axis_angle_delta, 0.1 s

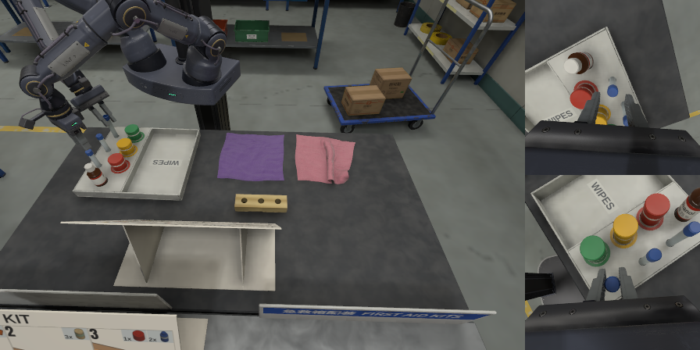R 409 -69 116, 8 49 -87, 99 -16 0, 21. L 560 -23 151, 1 0 -100, -17 -99 0, 39. Base. Camera 905 767 747, -59 -24 -77, -38 92 1

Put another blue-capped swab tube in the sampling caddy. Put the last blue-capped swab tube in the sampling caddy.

right position: 0.0 0.0 -0.8; gripper: 1.7
left position: 0.0 0.0 0.0
base: 0.0 0.0 0.0
